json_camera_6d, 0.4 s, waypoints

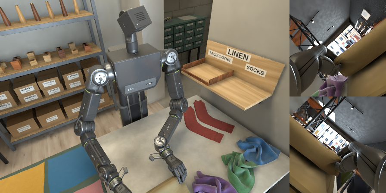R -40 481 749, 53 84 -6, 38 -30 -88, 4, tips 14 33 103, 19 51 106, 4 50 105, -11 45 102, -23 45 92. L 165 403 832, 38 92 -13, -26 24 94, 4, tips 15 -37 102, 17 -53 106, 3 -53 106, -10 -46 102, -23 -48 92. Base. Camera 907, -8 -81 -58
{"right": {"position": [-0.040, 0.481, 0.749], "rotation": [0.757, -0.446, 0.477, 0.379, -0.296, -0.877], "gripper": 0.004, "thumb": [0.014, 0.033, 0.103], "index": [0.019, 0.051, 0.106], "middle": [0.004, 0.050, 0.105], "ring": [-0.011, 0.045, 0.102], "little": [-0.023, 0.045, 0.092]}, "left": {"position": [0.165, 0.403, 0.832], "rotation": [-0.888, 0.322, -0.328, -0.258, 0.244, 0.935], "gripper": 0.004, "thumb": [0.015, -0.037, 0.102], "index": [0.017, -0.053, 0.106], "middle": [0.003, -0.053, 0.106], "ring": [-0.010, -0.046, 0.102], "little": [-0.023, -0.048, 0.092]}, "base": [0.000, 0.000, 0.000]}

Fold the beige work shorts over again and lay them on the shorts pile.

{"right": {"position": [-0.050, 0.485, 0.779], "rotation": [0.756, -0.449, 0.476, 0.363, -0.318, -0.876], "gripper": 0.000, "thumb": [0.015, 0.049, 0.097], "index": [0.017, 0.037, 0.101], "middle": [0.004, 0.046, 0.103], "ring": [-0.011, 0.044, 0.102], "little": [-0.023, 0.046, 0.092]}, "left": {"position": [0.155, 0.407, 0.862], "rotation": [-0.888, 0.325, -0.326, -0.244, 0.270, 0.932], "gripper": 0.000, "thumb": [0.015, -0.048, 0.097], "index": [0.017, -0.041, 0.101], "middle": [0.003, -0.047, 0.103], "ring": [-0.010, -0.047, 0.102], "little": [-0.023, -0.049, 0.092]}, "base": [0.000, 0.000, -0.001]}
